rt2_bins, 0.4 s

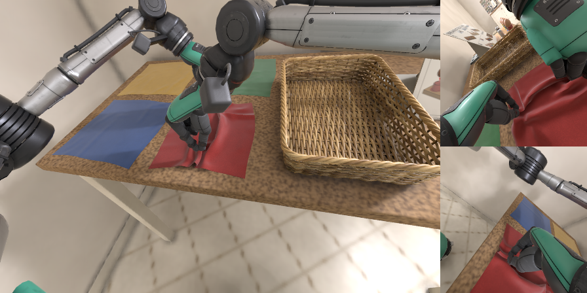R 440 197 840, 0 0 -100, -14 99 0, 0, tips 14 41 125, 17 52 126, 6 44 69, -10 41 61, -21 40 55. L 599 220 841, 0 0 -100, -15 99 0, 0, tips 13 -41 125, 17 -52 126, 7 -44 70, -10 -41 63, -22 -40 57. Base. Head 22 28. Camera 242 34 1097, 59 33 -73, 35 -93 -14

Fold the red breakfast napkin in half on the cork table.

0 129 128 129 128 128 128 194 127 103 129 126 149 130 128 128 131 128 127 130 128 127 130 126 128 129 128 128 128 198 128 151 130 127 105 130 128 128 130 128 128 129 128 128 130 128 128 128 128 128
